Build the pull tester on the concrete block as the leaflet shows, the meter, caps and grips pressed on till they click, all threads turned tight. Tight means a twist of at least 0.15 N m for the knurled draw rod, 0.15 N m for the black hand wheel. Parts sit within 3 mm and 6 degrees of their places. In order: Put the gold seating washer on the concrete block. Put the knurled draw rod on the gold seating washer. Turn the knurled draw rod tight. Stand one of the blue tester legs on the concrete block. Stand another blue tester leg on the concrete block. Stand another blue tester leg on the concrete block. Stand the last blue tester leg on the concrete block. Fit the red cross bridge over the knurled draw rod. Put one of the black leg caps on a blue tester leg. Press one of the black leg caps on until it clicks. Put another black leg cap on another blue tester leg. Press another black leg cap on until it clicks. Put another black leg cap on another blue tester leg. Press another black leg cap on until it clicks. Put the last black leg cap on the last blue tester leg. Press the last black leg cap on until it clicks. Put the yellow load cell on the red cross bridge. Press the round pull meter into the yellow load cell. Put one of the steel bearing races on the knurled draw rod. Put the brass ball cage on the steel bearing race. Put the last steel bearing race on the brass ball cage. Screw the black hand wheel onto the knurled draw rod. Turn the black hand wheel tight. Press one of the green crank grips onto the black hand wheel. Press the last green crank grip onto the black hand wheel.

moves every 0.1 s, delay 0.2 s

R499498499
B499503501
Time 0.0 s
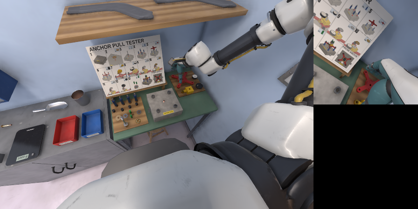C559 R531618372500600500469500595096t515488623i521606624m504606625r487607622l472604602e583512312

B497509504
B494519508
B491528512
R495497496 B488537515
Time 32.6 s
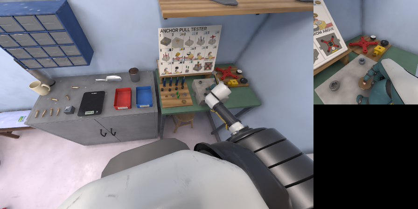C559 R599655378476583551590499544023t515520624i515573626m507543574r490540566l479539560e600611263

R519498524
R498499521
R488499521
R488498514
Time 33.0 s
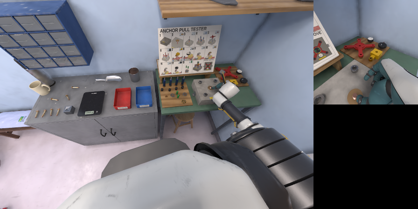C559 R609655383476583550590499544023t515520624i515573626m507543574r490540566l479539560e603606267

R486500494
R487501479
R491501480
hold
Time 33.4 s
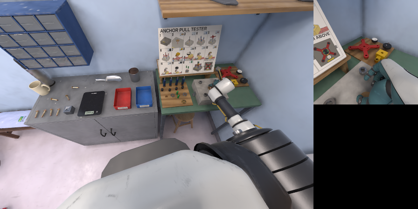C559 R605656387476583550590499544023t515520624i515573626m507543574r490540566l479539560e597611270

hold
hold
hold
hold
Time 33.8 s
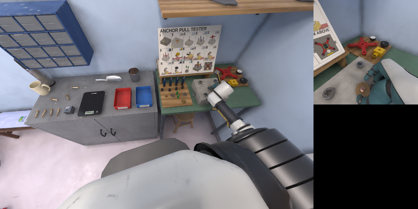C559 R602656382476583551590499544023t515520624i515573626m507543574r490540566l479539560e599611266

hold
R500498500
hold
hold
R499498500
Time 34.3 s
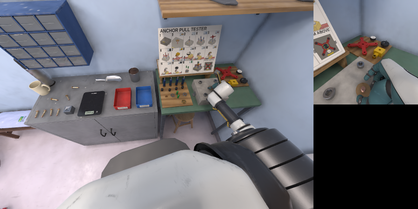C559 R603656382476583550590499544023t515520624i515573626m507543574r490540566l479539560e599610266

hold
R498498500
R488497501
R475496503
R478497498
R494498490
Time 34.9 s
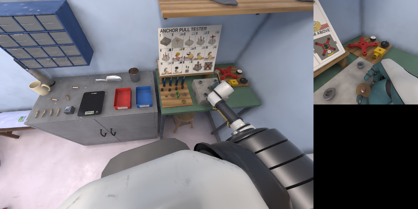C559 R602656383476583550590499544023t515520624i515573626m507543574r490540566l479539560e598611267

R508499482
R512498479
R522499492
R536498512
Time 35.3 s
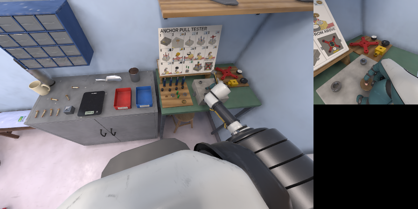C559 R598656380476583550590499544023t515520624i515573626m507543574r490540566l479539560e599611264

R529498524
R508498523500500500500
R491499520
R487498520
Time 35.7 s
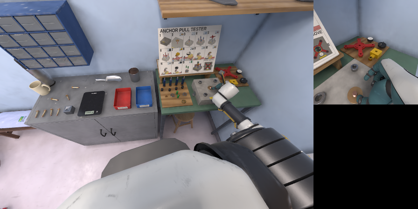C559 R609655382476583551590499544023t515520624i515573626m507543574r490540566l479539560e603606266

R475499507
R461499488
R468499476
R490498477
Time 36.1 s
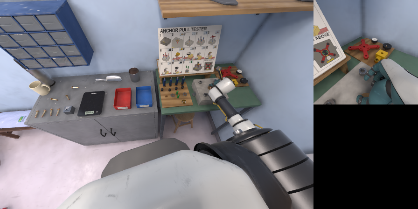C559 R604655388476583550590500544024t514520624i515573626m507543574r490540566l479539560e596612271

R507498479
R512499479
R522499493
R536498512
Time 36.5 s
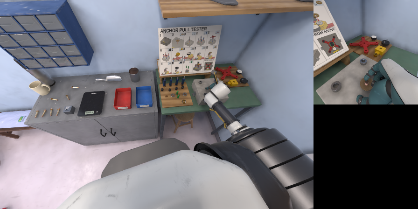C559 R598655380476583551590499544023t515520624i515573626m507543574r490540566l479539560e599612264

R529497524
R508498523
R491499521
R487498520
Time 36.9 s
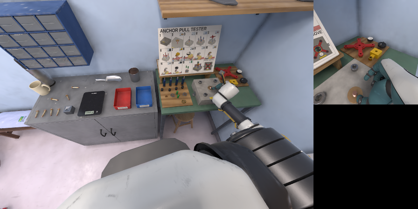C559 R609655382476583551590500544023t515520624i515573626m507543574r490540566l479539560e604605266

R475499507
R461499487
R468499476
R490498477
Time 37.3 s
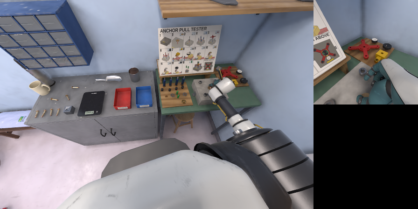C559 R604655388476583550590500544024t514520624i515573626m507543574r490540566l479539560e596612272

R507498479
R512499479
R522499493
R536499512
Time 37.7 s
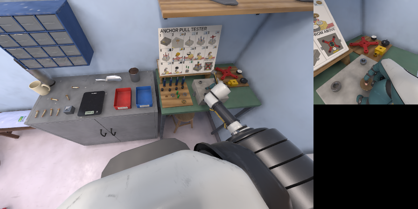C559 R598655380476583551590499544023t515520624i515573626m507543574r490540566l479539560e599611264

R529497524
R508498523
R491499521
R488498520
